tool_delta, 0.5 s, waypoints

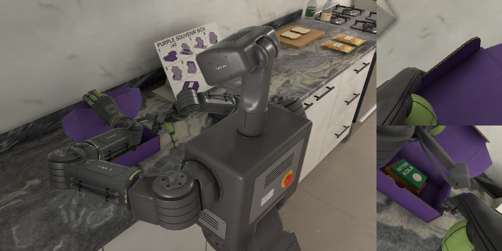R -84 762 1024, 0 100 1, -70 -1 72, 96, tips 15 -12 123, 21 106 124, 4 106 125, -12 107 122, -28 104 102. L -324 677 1086, -59 53 61, 36 85 -39, 96, tips 15 12 123, 21 -100 126, 4 -106 125, -13 -107 122, -28 -105 102. Base. Camera 1759, 0 57 82, 100 0 0

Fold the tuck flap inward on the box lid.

R500501503501500500470t500522502i500478502m500484500r500480500l500486507 L500487456473500500474t500476501i500498500m500520500r500519500l500501501 B500500500
